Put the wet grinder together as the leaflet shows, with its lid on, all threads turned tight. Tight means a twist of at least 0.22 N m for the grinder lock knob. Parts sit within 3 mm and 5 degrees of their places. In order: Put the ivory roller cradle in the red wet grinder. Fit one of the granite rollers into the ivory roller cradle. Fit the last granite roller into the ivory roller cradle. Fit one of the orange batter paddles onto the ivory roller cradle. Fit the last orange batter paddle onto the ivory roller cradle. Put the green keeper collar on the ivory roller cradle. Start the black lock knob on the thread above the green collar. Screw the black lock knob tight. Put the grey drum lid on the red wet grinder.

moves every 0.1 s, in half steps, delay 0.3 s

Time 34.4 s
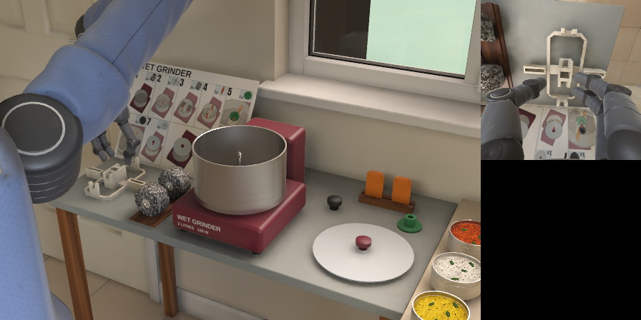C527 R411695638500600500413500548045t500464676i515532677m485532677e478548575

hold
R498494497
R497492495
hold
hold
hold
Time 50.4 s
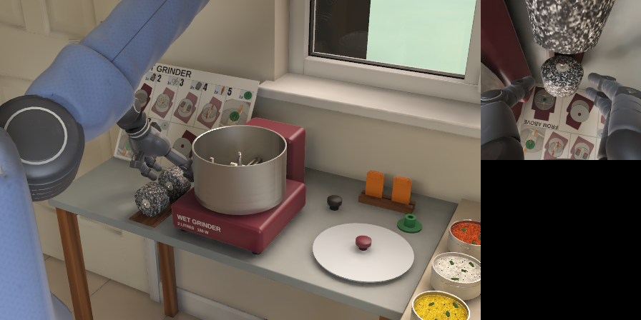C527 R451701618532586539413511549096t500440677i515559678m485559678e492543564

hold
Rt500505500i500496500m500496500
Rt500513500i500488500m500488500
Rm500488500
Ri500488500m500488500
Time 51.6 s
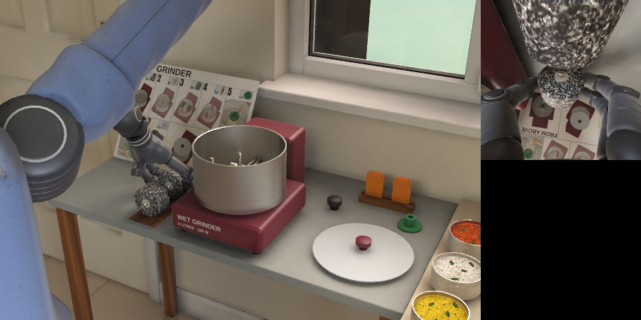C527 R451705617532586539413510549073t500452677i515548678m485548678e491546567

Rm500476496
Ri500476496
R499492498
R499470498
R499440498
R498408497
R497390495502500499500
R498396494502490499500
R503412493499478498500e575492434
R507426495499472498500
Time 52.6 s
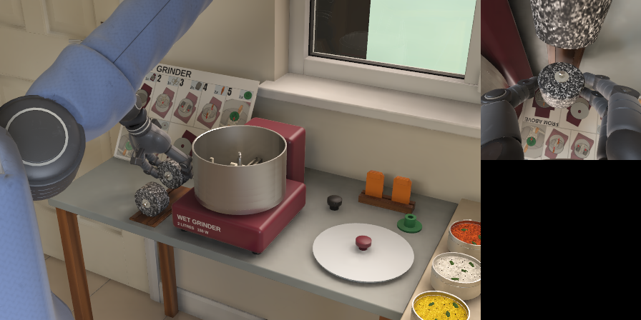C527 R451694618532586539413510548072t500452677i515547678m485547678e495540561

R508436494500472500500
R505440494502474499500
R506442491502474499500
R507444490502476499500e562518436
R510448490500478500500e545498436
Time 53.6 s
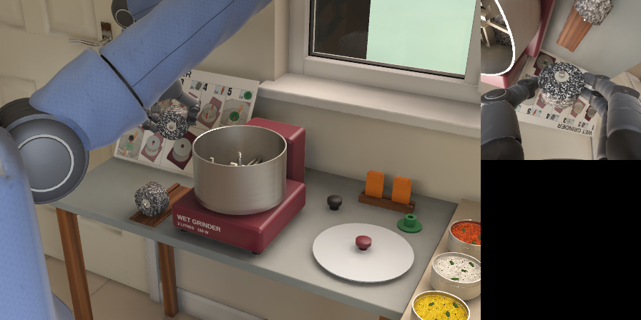C527 R455659615513586549401510509072t500452677i515547678m485547678e526534524

R528442477500470500500e504444399
R533442474502470499500e511460396
R537448473501470502500e525488398
R545456470501468502500e534510397
R552462466500468500500e535516401
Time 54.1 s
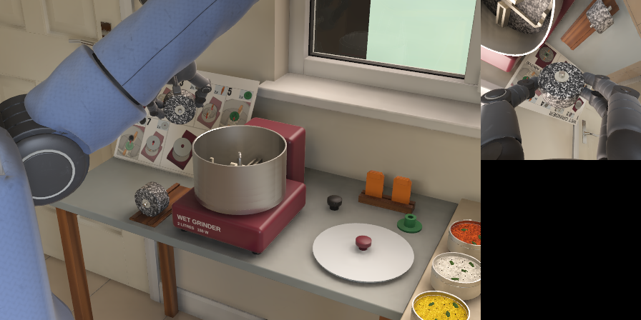C527 R461646611501586550402510484072t500452677i515547678m485547678e528520500

R555478460500466500500e531520409
R557496459500464500500e528524419
R552522463500464500500e525530443
R545542470500464500500e525534470
R533558477500464500500e523534494
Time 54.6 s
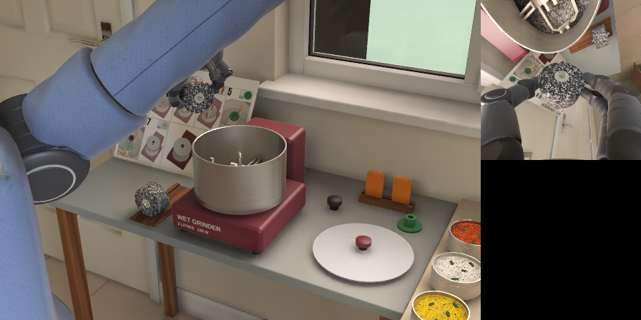C527 R473637603485586549411510455072t500452677i515547678m485547678e535520473

R523564484500464500500
R515566490500464500500
R509564491500464500500
R505560494500470500500
R504550495502478499500
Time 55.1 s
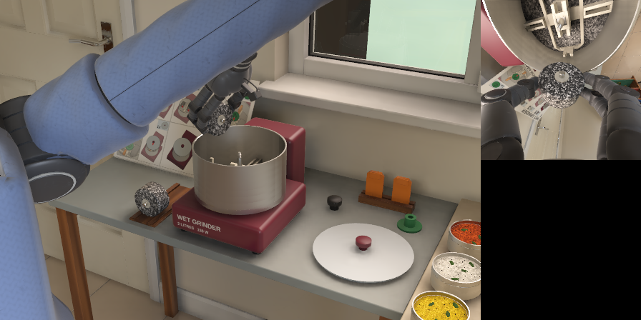C527 R484651596469586541432510428072t500452677i515547678m485547678e541528465

R500528497502486499500
R499506496
hold
hold
R502506499
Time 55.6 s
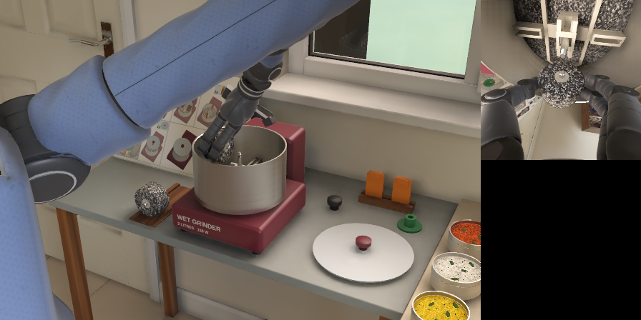C527 R485666595460586533452511413072t500452677i515547678m485547678e545535473

R503522500
R502530499
R500526497
R499512496
R499498496
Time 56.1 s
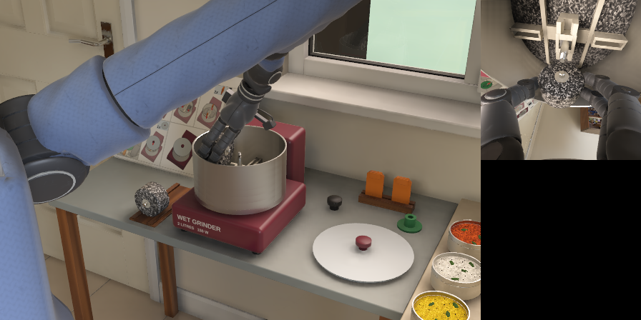C527 R485669595460586533452511413072t500452677i515547678m485547678e545536475

hold
hold
R499494498
R499498498
R500502497501498502500
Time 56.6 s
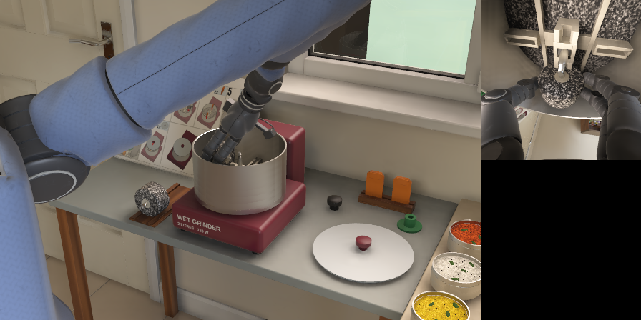C527 R486674595460586533452511413072t500452677i515547678m485547678e546538477

R500504497
R500506497
R499506496
R499504496
R499504496
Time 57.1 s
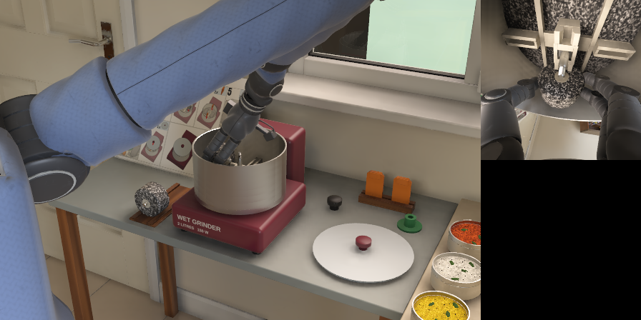C527 R486675595459585533452511413072t500452677i515547678m485547678e546539478

R499504498
R499504498
R500504497
R499506496
R499504496
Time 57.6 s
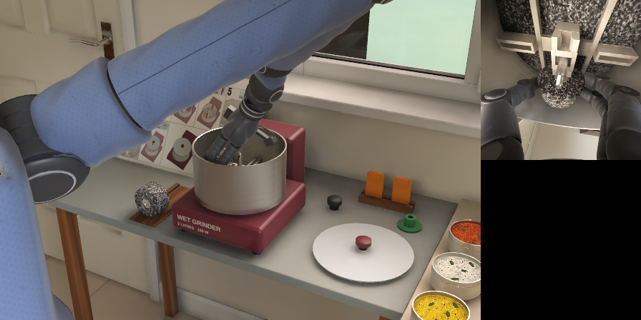C527 R486679595459585533452511413072t500452677i515547678m485547678e547541479

hold
R500494497
hold
R499494498
hold
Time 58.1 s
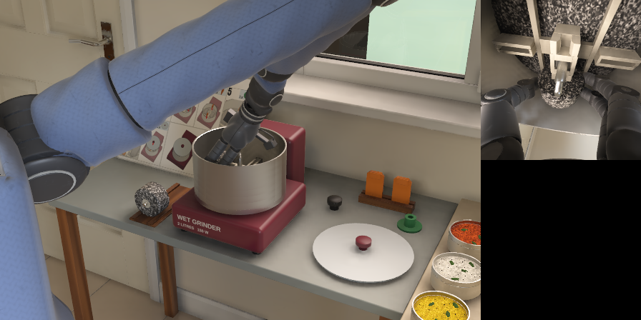C527 R486681595459585533452511413072t500452677i515547678m485547678e547542480

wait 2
R499496498t500516498i500488499m500488499
Rt500500499i500499500m500499500
Rt500498500i500501500m500501500
Rt500498500i500502500m500503500
Rt500497500i500504500m500504500
Rt500494500i500506500m500506500
hold
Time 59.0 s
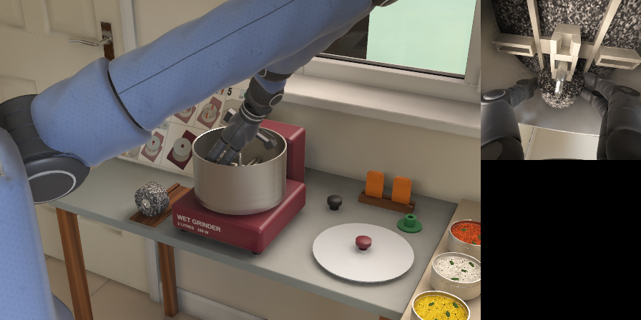C527 R486680595459585533452511413076t500450676i515548678m485548678e547542480

Rt500497500m500503500
Ri500501500
hold
hold
hold
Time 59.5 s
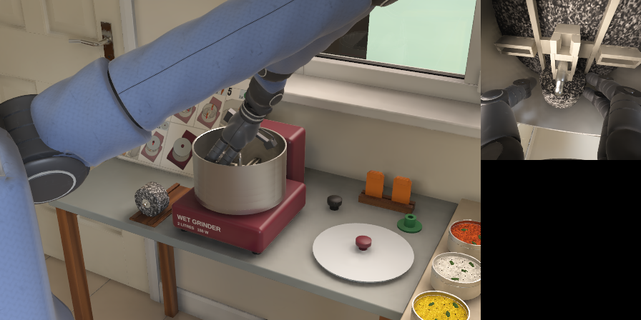C527 R486680595459585533452511413088t500444676i515555678m485554678e547542480

R498470497
R498442497t500496500i500504500m500504500
R498424497498506497500
R496422498495514493500m500504500
R491428501493522487500t500498500
R486438500490528485500
R478444501488532484500
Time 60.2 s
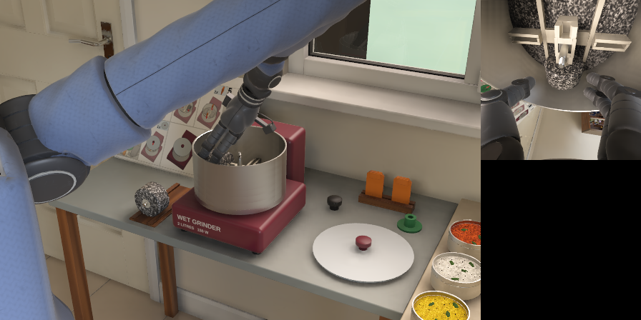C527 R485669595462586533450511414094t500441676i515558678m485558678e545537475

R474448501488532484500
R467450502487530485500
R460454502485530486500
R455462503483532487500e448454572
R451470503483530487500e445460578
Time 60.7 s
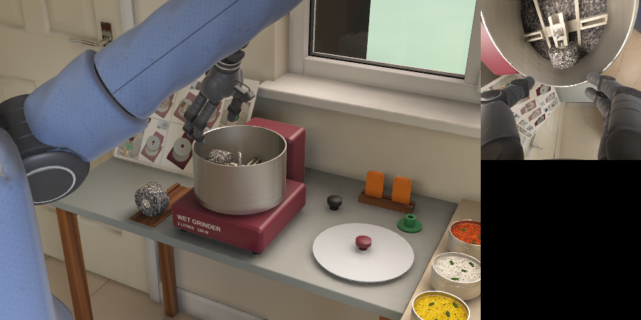C527 R481653595483593532429511430096t500440676i515558678m485559678e538524477

R446480504485530489500e457482585
R446488504486528490500e460492585
R445496502484530492500e466508593
R445504502481530491500e477532602
R448512503481530494500e483546603
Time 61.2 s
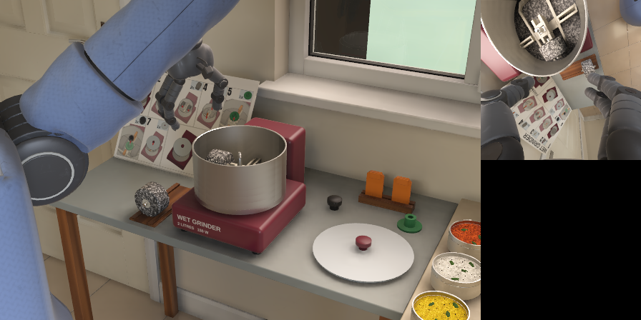C527 R469646597502598520413511451096t500440676i515558678m485559678e524514495

R452518502482530496500e466526593
R455522503482530496500e447506584
R457528501482530496500e442506581
R460534502480530497500
R464540501480530500500
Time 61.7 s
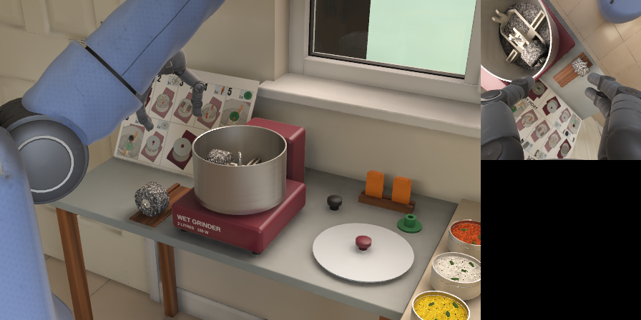C527 R455649598511599501404511476096t500440676i515558678m485559678e515518521

R470544502480530500500
R477546502481532501500
R478548501481532501500
R481548501482532503500
R486550500482530506500
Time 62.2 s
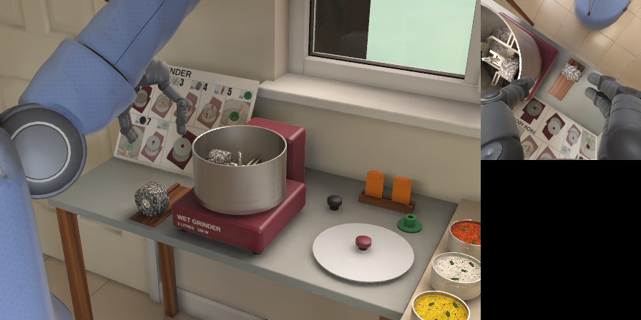C527 R446660598511597480401511502096t500439676i515558678m485559678e501521541

R489552498482532506500
R492552499482532506500
R494552499483532507500
R497552500484528509500
R500550497487524507500
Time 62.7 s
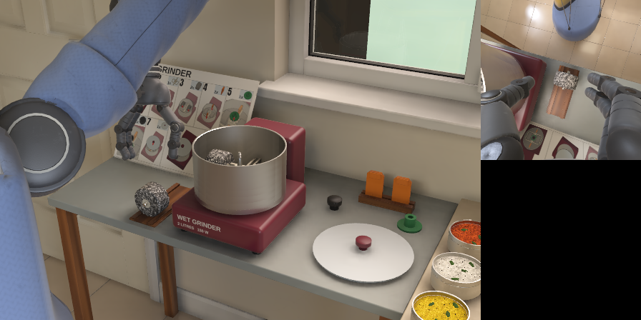C527 R441675599499592461405511529096t500439676i515558678m485559678e498534554

R500536497492518506500
hold
hold
hold
R499502498
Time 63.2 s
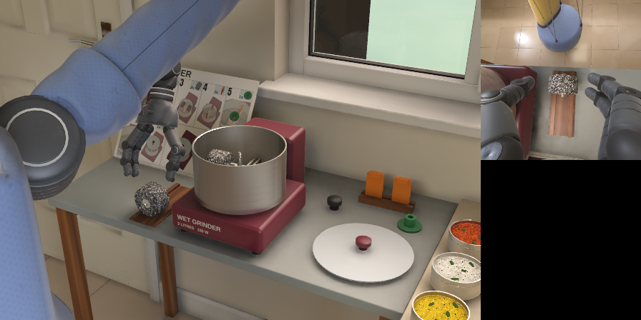C527 R441687599484586451413511548096t500439676i515558678m485559678e504549559

R499524498
R499546496
R499558496500502500500
R500556497
R500548497
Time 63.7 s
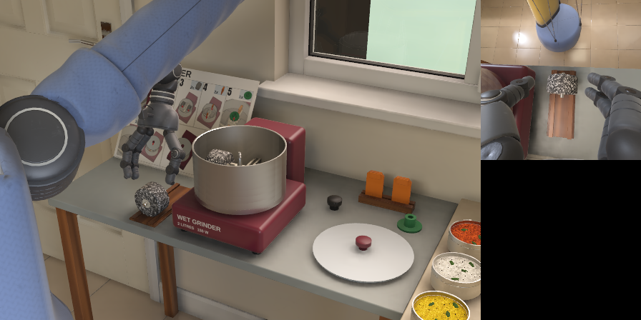C527 R441691599484586452413510548096t500439676i515558678m485559678e504550560

R499538496502500499500
R499520496
hold
R499496498
Rt500505500i500496500m500496500
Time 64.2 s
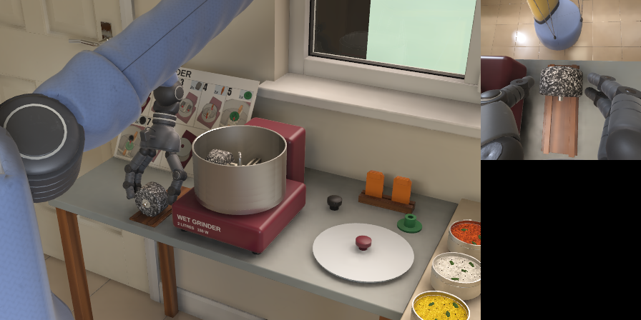C527 R441705599484586451413511548096t500439676i515558678m485559678e502558565

Rt500513500i500489500m500488500
Ri500489500
Rt500509500i500488500m500488500
Rt500501500i500499500m500499500
Rt500512499i500493499m500493499
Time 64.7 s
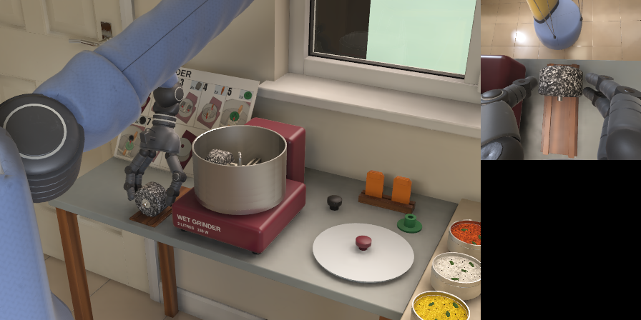C527 R441705599484586452413511549082t500448677i515552678m485552678e502558565

Rt500524496i500485498m500485498
Rt500529494i500479497m500480497
Rm500480497
Rt500531493i500475496m500475496
Rt500530493
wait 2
R499464498500492500500
R499430498500484500500
R499402498500474500500
R505390497500464500500
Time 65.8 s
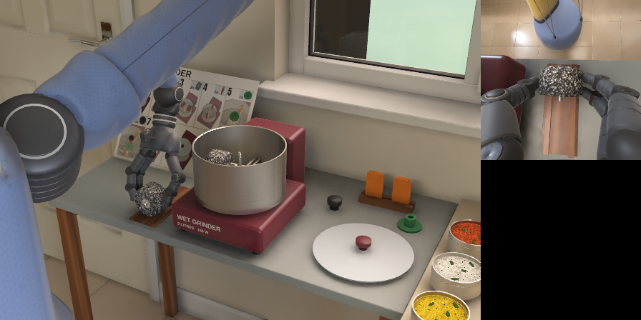C527 R441705599484586452413511549072t500452676i515547678m485547678e502558565

R508388497500462500500
R514390495499460498500
R523396494499460498500
R527398493499460498500
R537400490499462498500
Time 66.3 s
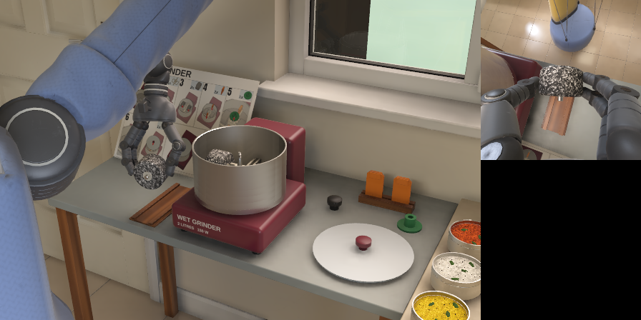C527 R442682598496586450404510525072t500452676i515547678m485547678e493539562

R547406486497462500500
R559416482497462500500
R568424481499460498500
R578438478499460498500e488456462
R586454475499460498500e517478466
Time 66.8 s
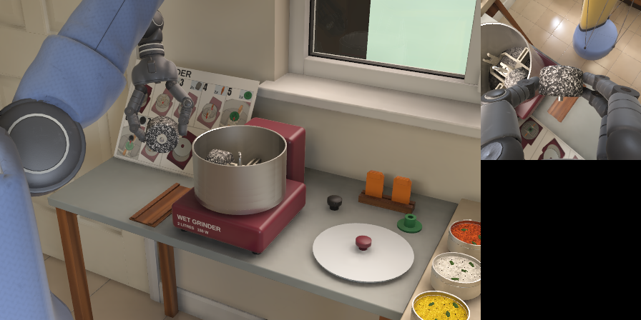C527 R452657596514587452401510490072t500452676i515547678m485547678e479515552

R596472476499460498500
R595488474500462497500
R593504475500462497500
R592518474499462498500
R587534474499460498500
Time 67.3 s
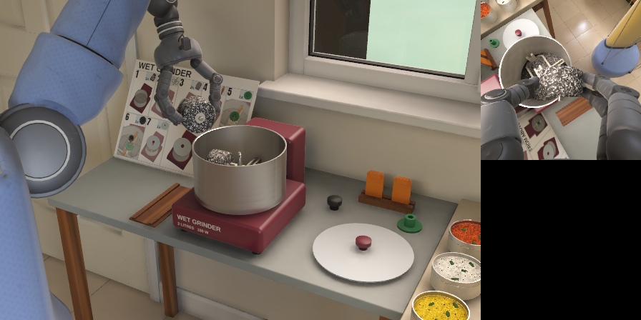C527 R474644591530587460411509455072t500452676i515547678m485547678e480504539

R581546476500460497500
R570556477500462497500
R553564482502464499500
R532560489502472499500e548546512
R513548493502480499500e555556515
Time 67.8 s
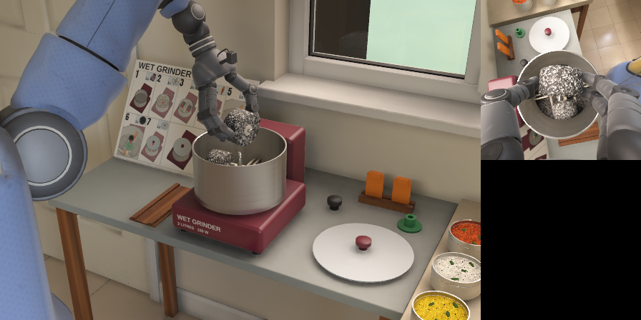C527 R499651585542586473433510426072t500452676i515547678m485547678e490503530

R502526496e538542512
hold
R496492498
hold
R499496498
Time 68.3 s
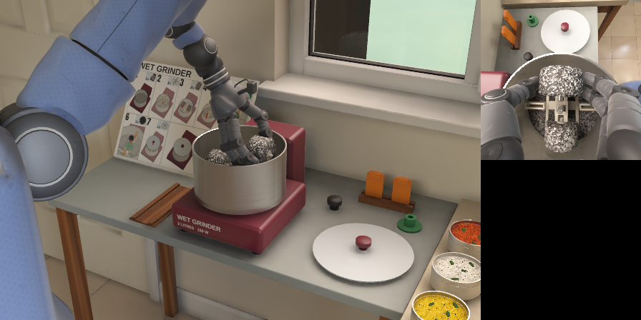C527 R507667583548586483451510413072t500452676i515547678m485547678e502513531

R499510498499498498500
R497524500498496497500
R496532501
R497530500
R499516496
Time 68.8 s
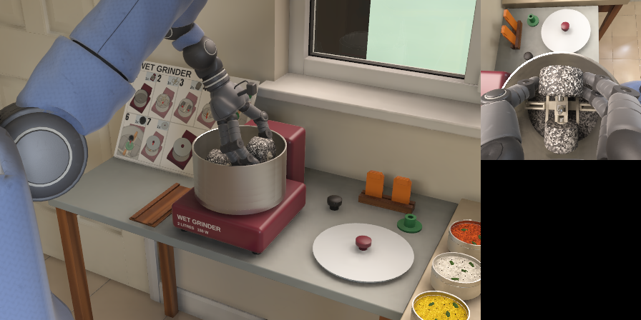C527 R507668583548586483452510413072t500452676i515547678m485547678e502514532

hold
hold
hold
hold
R497500500
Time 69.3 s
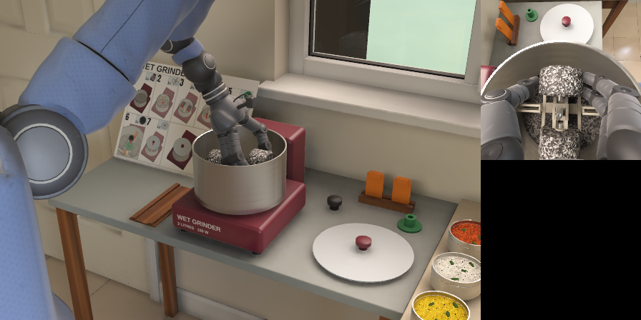C527 R507675583549585483453510413072t500452676i515547678m485547678e502518537

R498504497501498502500
R498504497
R498504497
R499504498
R499506498
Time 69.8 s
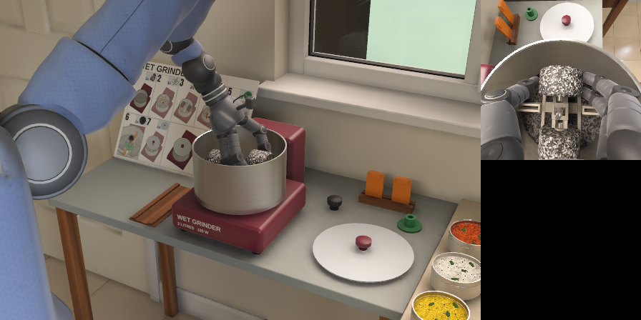C527 R507676583549586484453510412072t500452676i515547678m485547678e503519537

R498494497
hold
hold
hold
hold
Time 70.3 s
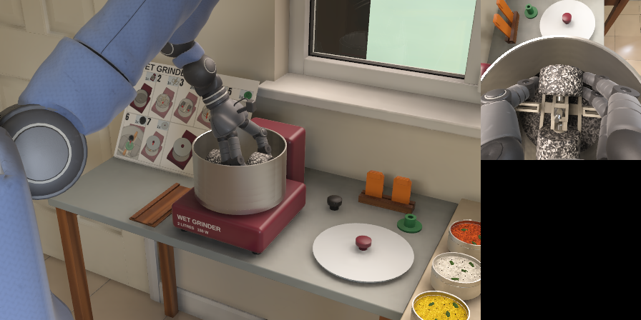C527 R507677583548586484453510412072t500452676i515547678m485547678e504520537

hold
R498492497
R498490497
R499490496499500496500
R500492497497502492500
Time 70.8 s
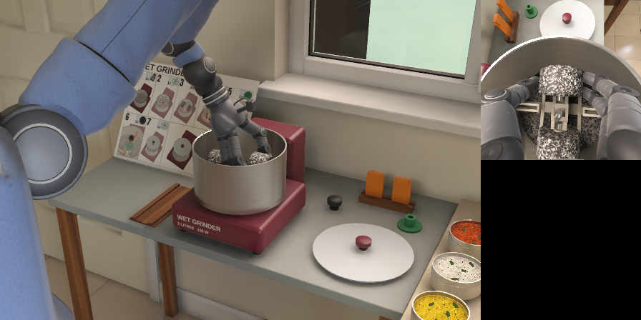C527 R507677583548586484453510412072t500452676i515547678m485547678e504520537

R499494498
hold
hold
hold
hold
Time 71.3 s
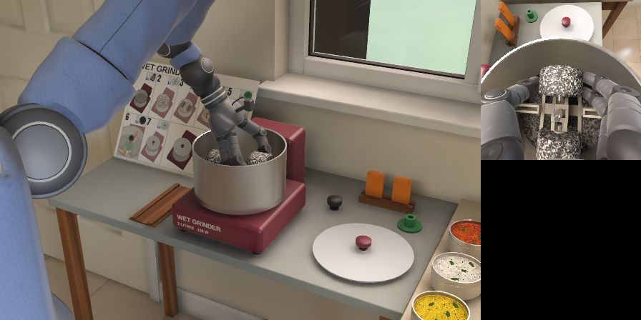C527 R507677583551584482453510412072t500452676i515547678m485547678e501520540

R499496498
R499500498
R498504497
R498506497
R498506497
R498504497
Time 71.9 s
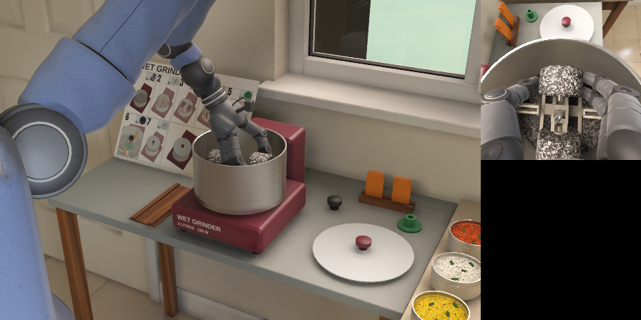C527 R507677583551584482453510412072t500452676i515547678m485547678e501520540

R498504497
R499504498
R499504498
R498500497
R498494497
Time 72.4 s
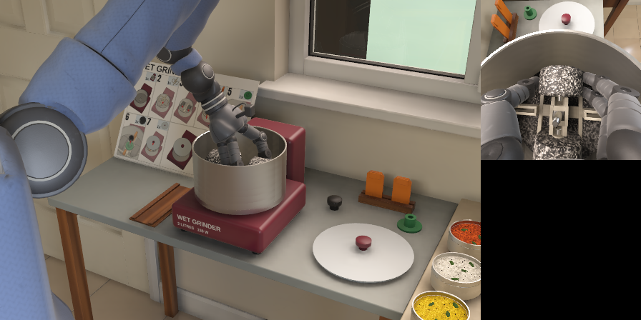C527 R507680583551584482453510412072t500452676i515547678m485547678e502522542

hold
R499494498
hold
hold
hold
